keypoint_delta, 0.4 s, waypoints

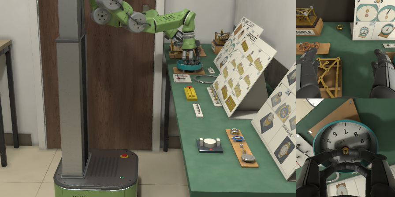R 243 555 2132, 15 99 -8, 48 0 88, 10, tips 18 -13 131, 18 13 131, -18 6 129, -18 -6 129. L 239 492 2398, 82 57 -4, -4 0 -100, 126, tips 18 79 144, 18 -79 144, -18 -79 144, -18 79 144. Base. Camera 587, 1 33 94, 100 -2 0

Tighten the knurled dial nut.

R502501501465499502476499456t500507496i500487493m500493496r500507496 L500500500500500500500500500t500499500i500500500m500501500r500500500 B500500500
